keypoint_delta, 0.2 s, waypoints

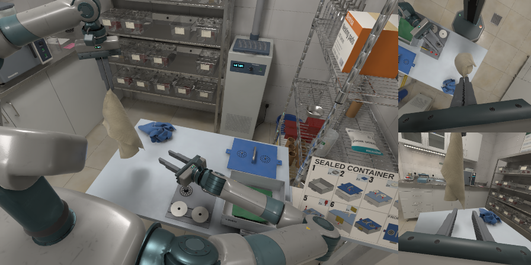R -124 716 625, -76 17 63, 64 1 77, 45. L -317 432 716, 0 100 0, -94 0 -34, 2. Base. Camera 912, 1 68 74, 100 -2 0

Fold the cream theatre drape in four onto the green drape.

R500500500 L500500500496500498504500501 B500500500
